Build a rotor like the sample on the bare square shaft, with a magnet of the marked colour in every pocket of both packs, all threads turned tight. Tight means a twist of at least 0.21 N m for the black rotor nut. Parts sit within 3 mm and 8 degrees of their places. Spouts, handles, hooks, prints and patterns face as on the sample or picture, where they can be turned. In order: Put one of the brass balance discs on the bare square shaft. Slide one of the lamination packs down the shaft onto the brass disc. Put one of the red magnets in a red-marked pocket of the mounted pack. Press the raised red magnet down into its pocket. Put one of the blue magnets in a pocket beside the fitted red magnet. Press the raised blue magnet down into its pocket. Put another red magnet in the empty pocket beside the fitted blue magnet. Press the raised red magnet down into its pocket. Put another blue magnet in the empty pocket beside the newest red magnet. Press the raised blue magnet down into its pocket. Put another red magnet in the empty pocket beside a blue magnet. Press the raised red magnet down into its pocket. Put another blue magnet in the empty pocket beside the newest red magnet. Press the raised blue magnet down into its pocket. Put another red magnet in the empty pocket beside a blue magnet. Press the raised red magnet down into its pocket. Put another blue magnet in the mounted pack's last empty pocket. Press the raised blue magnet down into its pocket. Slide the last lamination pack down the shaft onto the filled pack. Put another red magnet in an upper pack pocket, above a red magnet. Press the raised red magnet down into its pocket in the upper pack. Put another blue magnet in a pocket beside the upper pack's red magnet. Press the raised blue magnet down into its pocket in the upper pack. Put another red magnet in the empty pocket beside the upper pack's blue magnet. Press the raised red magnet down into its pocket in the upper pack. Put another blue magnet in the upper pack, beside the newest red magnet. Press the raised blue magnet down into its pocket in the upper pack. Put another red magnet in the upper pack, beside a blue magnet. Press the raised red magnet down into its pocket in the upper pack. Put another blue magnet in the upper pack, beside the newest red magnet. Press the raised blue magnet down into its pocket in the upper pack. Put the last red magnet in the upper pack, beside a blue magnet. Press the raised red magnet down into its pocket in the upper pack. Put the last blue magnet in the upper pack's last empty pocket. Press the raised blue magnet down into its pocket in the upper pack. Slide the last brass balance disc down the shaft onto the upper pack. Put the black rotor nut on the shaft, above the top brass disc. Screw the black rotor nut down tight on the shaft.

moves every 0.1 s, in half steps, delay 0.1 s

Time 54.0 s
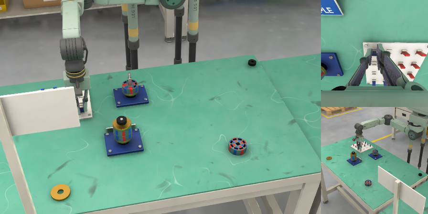C541 R430760544500600500402500479012e424699635

R503458502500498500500
R511436506500492500500
R530428514500482500500
R557434525500472500500
R578450534503464500500
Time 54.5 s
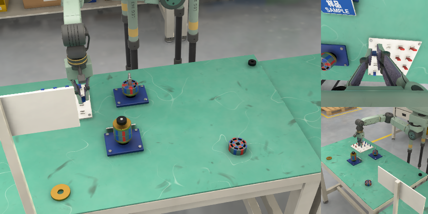C541 R436745547500600499405499468012e425691637

R585460537503462500500
R589464540501462498500
R592464542501462498500
R592464542501462498500
R589466540501462498500
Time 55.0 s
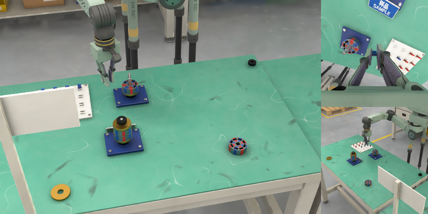C541 R456736556499600500419499441012e425686641

R587474538501462498500
R589488540501462498500
R570518530501468498500
R539554515501476498500
R510566503501486498500
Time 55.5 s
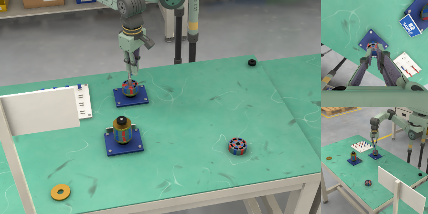C541 R477734565499600499442499419012e426684640

R500554500
R500528500
hold
hold
hold
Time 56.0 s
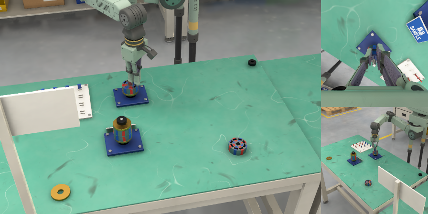C541 R477744565500600500445500416012e425690639

R500500500
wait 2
R500508500
R500516500
R500520500
R500520500
R500522500e496520499
R500522500e496520499
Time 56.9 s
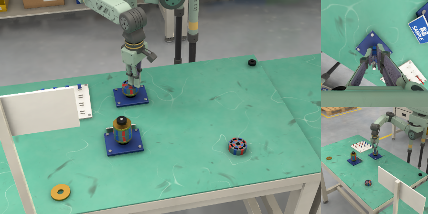C541 R477748565500600500445500416012e424692639

R500518500e498512499
hold
hold
hold
R500500500500500500511
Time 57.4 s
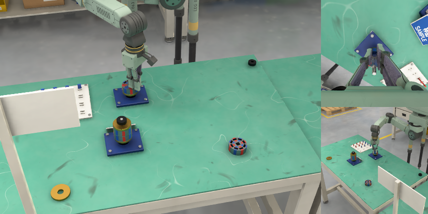C541 R477750565500600500445500416012e424694638

hold
hold
hold
R498498499
R498488499
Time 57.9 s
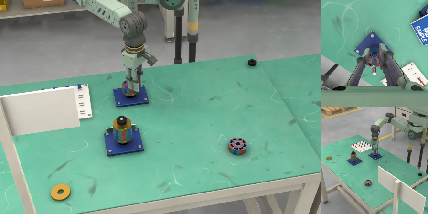C541 R477751565500600500445500416023e424694638

R497480495
R490484487
R484498482
R486516486
R493526492
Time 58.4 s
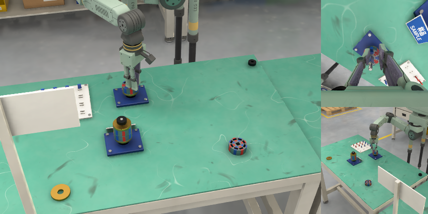C541 R475748563500600500445500416023e425693638

R500520497
hold
R500506500
hold
R500504500
R500492500
R500474500
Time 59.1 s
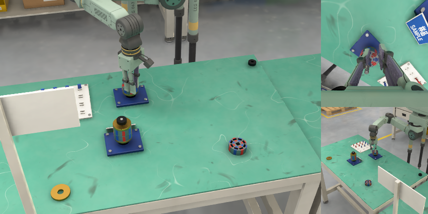C541 R475750562500600500445500416023e424694637

R500448500500504500500
R497428500500510500500
R485414496500520500500
R467416494500528500500
R432454489500532500500
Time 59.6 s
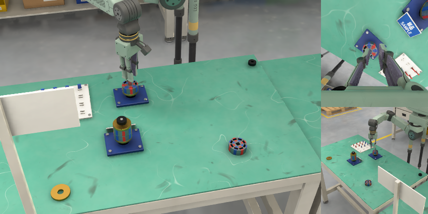C541 R473734562500600500437500422023e426687638

R403500484500532500500
R388532480500532500500
R388536480500532500500
R387536482500534500500
R387536482499534502500
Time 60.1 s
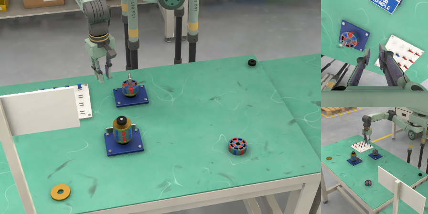C541 R444737557501600500416501446023e424688644

R385536481499532502500
R388536480500532503500
R388536480500532503500
R391538480499530502500
R407548485499524502500
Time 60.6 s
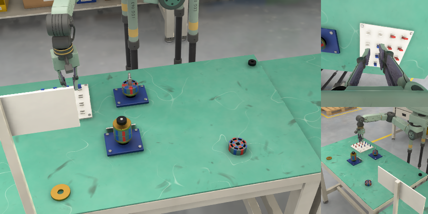C541 R418745553501600501405501470023e423692643

R429560490499516502500
R462560493
R487548494
R500534497
R501524498
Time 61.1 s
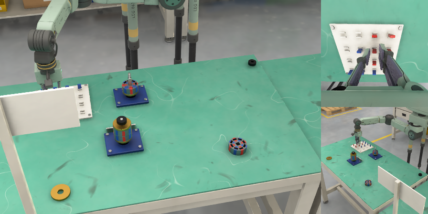C541 R405759551501600500402501479023e423700640

R502512501
hold
R500500500
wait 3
R500500500500500500484
hold
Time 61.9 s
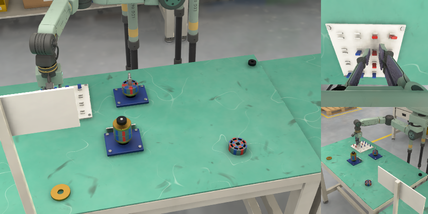C541 R406760551500600500402500479023e422701640

hold
hold
hold
hold
hold
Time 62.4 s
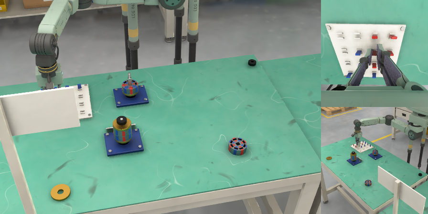C541 R405760551500600500402500479012e422701640

hold
R500494500
R500482500
R509466502500494500500
R523452506500482500500
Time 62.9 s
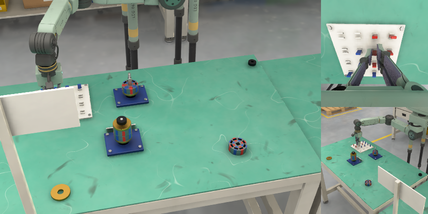C541 R406758551500600500402500479012e423699640

R540450511502470501500
R554460515500462500500
R565474518501460498500
R566478519501460498500
R569476519501458498500
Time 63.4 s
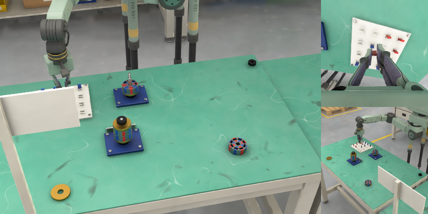C541 R416748554500600500411500455012e422695644

R566478519501458498500
R566478519501458498500
R566478519500460500500
R568478518500460500500
R568478518501460498500
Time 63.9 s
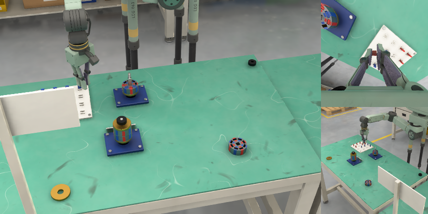C541 R436742560499600500437499423012e422691649

R568478518501460498500
R568478518501458498500
R566478519501458498500
R566478519501460498500
R566478519500462500500
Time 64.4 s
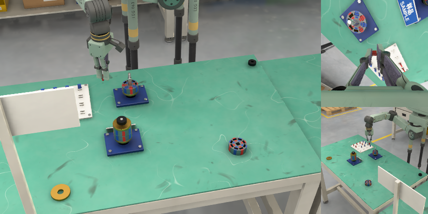C541 R452737564500600500466500406012e423690648

R568478518500460500500
R568478518501458498500
R568480518501458498500
R563492517500462500500
R559512516500464500500
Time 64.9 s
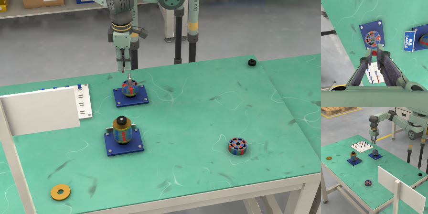C541 R471731569500600500505500400012e424688644

R541538512501474498500
R519558505501488498500
R504560501
R500542500
R500524500
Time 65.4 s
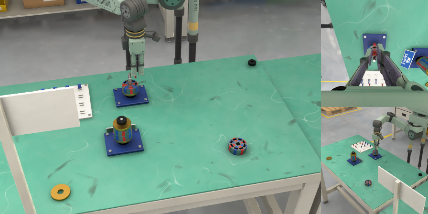C541 R478742571500600500521500402012e423694641

hold
hold
hold
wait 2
R500508500
R500518500
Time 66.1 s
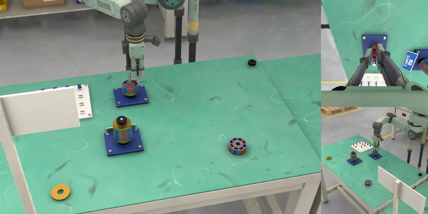C541 R478744571500600500520500402012e423695642

R500520500
R500518500
R500522500
R500524500
R500518500
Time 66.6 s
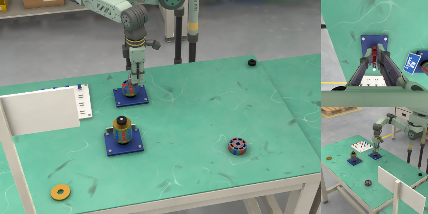C541 R478749571500600500520500402012e423698642

hold
hold
hold
R498502499500500500511
hold
hold
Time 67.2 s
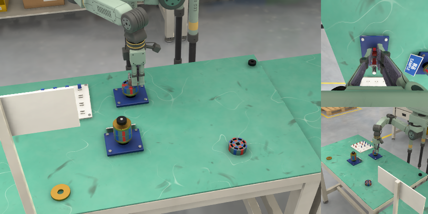C541 R478751571500600500520500402015e423698642

hold
hold
hold
R500494500
R501482498
R502480488
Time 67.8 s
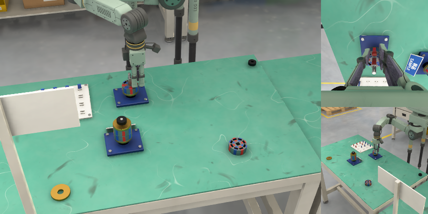C541 R478750571500600500520500402023e423697642

R503488477
R501506476
R501524486
R501526496
R500518500
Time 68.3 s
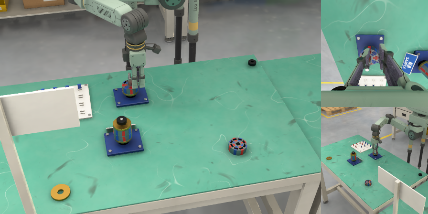C541 R478749567500600500520500402023e424697638

hold
hold
R500492500
R500474500498502499500
R500454500498514499500
R499442502500526500500
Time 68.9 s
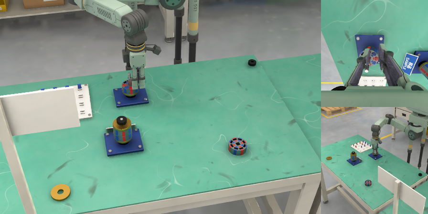C541 R478748567500600500520500402023e424697638

R497438500500536500500
R489440501500540500500
R469458506500542500500
R450480511500542500500
R439502516500540500500
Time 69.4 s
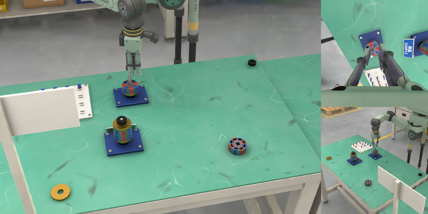C541 R474734568500600500485500401023e424687643

R439514516500540500500
R439520516500540500500
R436520516500540500500
R436520516500542500500
R438520514502540501500
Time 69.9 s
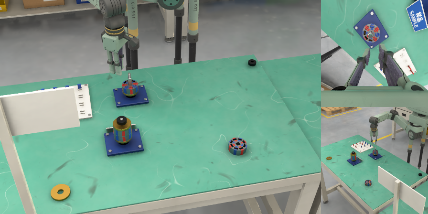C541 R458738572500600500451500413023e422689655

R438520514502542501500
R438518514500540500500
R436520516500542500500
R436520516500542500500
R439518516499540502500
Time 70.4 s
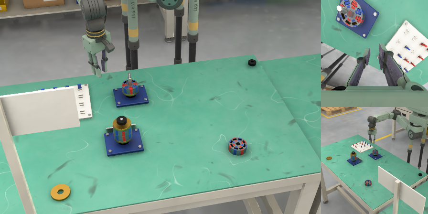C541 R443742576501600500425501434023e421690663

R439518516499540502500
R438522517500540500500
R442526515500540500500
R450536511502538501500
R463546509502534501500
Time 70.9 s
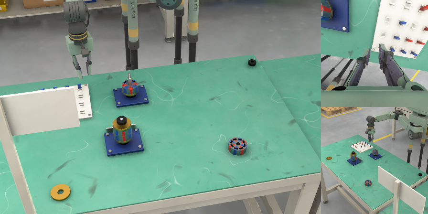C541 R428748580501600500406501465023e421692670

R479548504500520500500
R493542502
R500532500499500502500
R500524500
R500512500
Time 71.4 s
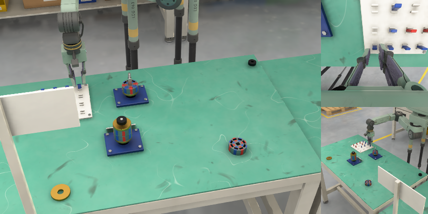C541 R422759581500600500402500480023e420697671

hold
hold
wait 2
R500500500500500500484
hold
hold
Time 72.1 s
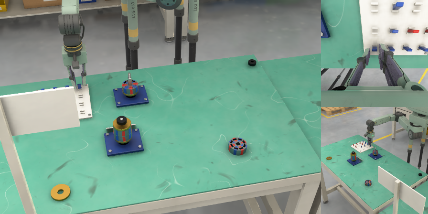C541 R422760581500600500402500480019e420697672

hold
hold
hold
hold
hold
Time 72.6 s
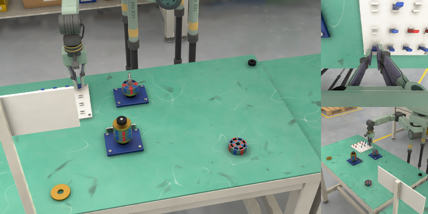C541 R422760581500600500402500480012e420698672

R500492500
R500480500
R514464498500506500500
R537450496500516500500
R562444493500526500500
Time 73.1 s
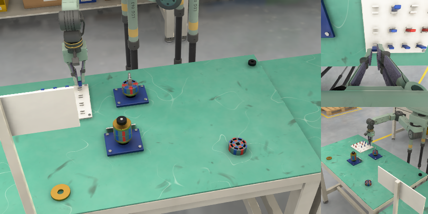C541 R426754581500600499401500485012e421694671

R580446492500534500500
R591450491501538498500
R594454490501540498500
R594460490501542498500e510462467
R597462490501542498500e510466465
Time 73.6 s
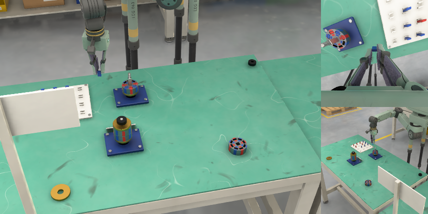C541 R446742578500600500401500515012e423684667

R597466490501542498500e504490453
R600472490500542500500e507488449
R593492489498538499500e504500450
R577520492498532499500e499520450
R552536495500522497500e494530462
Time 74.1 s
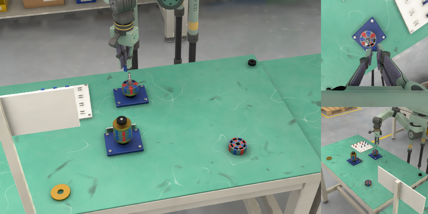C541 R470736576499600500413500549012e425679655

R522534497
R506522499
R499512502500500500500
hold
hold
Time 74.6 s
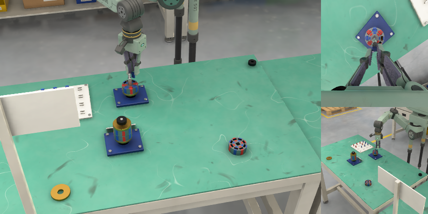C541 R475743576500600500416500555012e424684650

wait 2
R500512500
R500526500500502500500
R501528498
R501520498
R500520500
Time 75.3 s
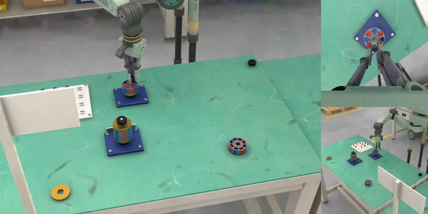C541 R475747575500600500417500555012e424685650

R499524502
R500518500
R500508500
hold
hold
R500502500500500500511
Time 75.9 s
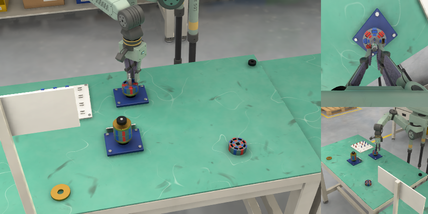C541 R475750575500600500417500555012e423687650

hold
R500500500
hold
hold
hold
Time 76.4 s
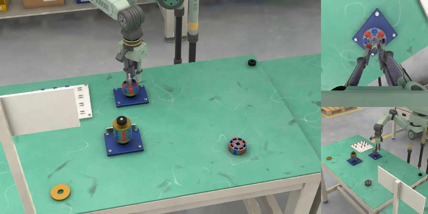C541 R475751575500600500417500555023e423687650

R499494502
R497482500
R491480505
R480488509
R479508511
R485524506
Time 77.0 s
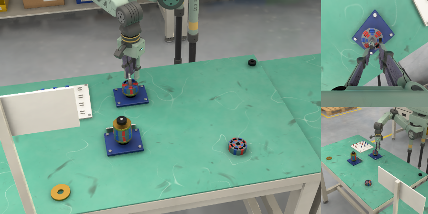C541 R472748577500600500417500555023e423686653

R496526502
hold
hold
R500492500
R500474500
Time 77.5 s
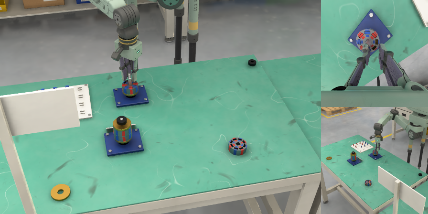C541 R471751577500600500417501555023e423688654

R500446500500496500500
R497428500500490500500
R485414496500480500500
R467418494502472501500
R432454487502468501500
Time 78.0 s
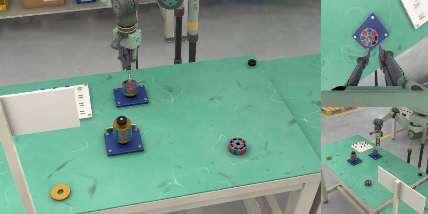C541 R469734577500600500412500547023e424681655

R404502483500468500500
R388532480500468500500
R385536481500466500500
R388536480500466500500
R388536480499468502500
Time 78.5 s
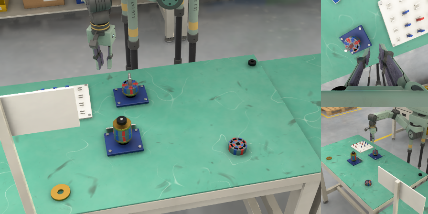C541 R444736573501600500402501519023e421691659

R385538481500468503500
R387536479500468503500
R389536479499468502500
R388540480499468502500
R407550485499476502500
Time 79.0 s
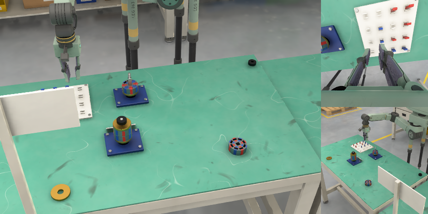C541 R415745568501600500400501490023e420698656

R430560488500484503500
R462558490
R485548496
R498536499
R500524500499500502500
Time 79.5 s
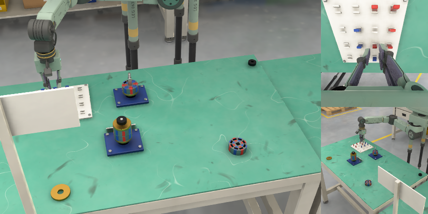C541 R402758566501600501402501480023e420705654

R500512500
R500506500
hold
hold
hold
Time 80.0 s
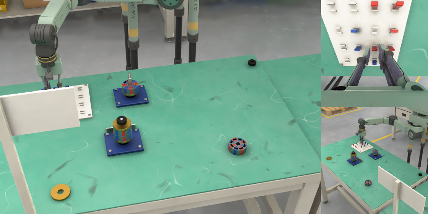C541 R403760566500600500402500480023e419706654

R500500500500500500484
hold
hold
hold
hold
hold
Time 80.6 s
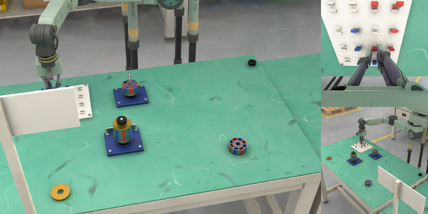C541 R403760566500600500402500480012e419706654

hold
hold
R500492500
R500480500
R516466502e500490503
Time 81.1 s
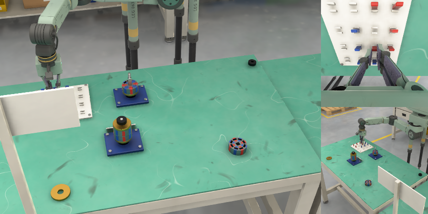C541 R402759566500600500402500480012e420705654

R541454507
R567452512
R586456514
R596466517
R599470517
